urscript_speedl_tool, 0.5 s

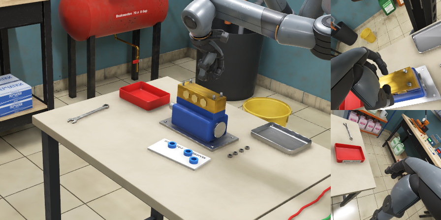R 207 524 1914, 0 100 0, -100 0 3, 96, tips 17 -13 122, 29 106 123, 6 107 125, -18 107 121. L 158 605 1498, -10 99 -14, -52 -17 -84, 10, tips 17 -28 107, 26 -64 109, 6 -43 74, -13 -40 67. Base. Camera 787, 2 43 90, 100 -5 0

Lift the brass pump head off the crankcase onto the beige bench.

speedl(in_tool([0.000, 0.000, 0.000, 0.00, 0.00, 0.00]), a=5) # right
rq_move(0) # right
set_thumb([0.000, 0.000, 0.000]) # right
set_index([0.000, 0.000, 0.000]) # right
set_middle([0.000, 0.000, 0.000]) # right
set_ring([0.000, 0.000, 0.000]) # right
speedl(in_tool([-0.041, -0.024, 0.002, -0.05, -0.07, 0.49]), a=5) # left
rq_move(229) # left
set_thumb([0.000, 0.000, 0.000]) # left
set_index([0.000, 0.000, 0.000]) # left
set_middle([0.000, 0.000, 0.000]) # left
set_ring([0.000, 0.000, 0.000]) # left
set_base([0.000, 0.000, 0.000])
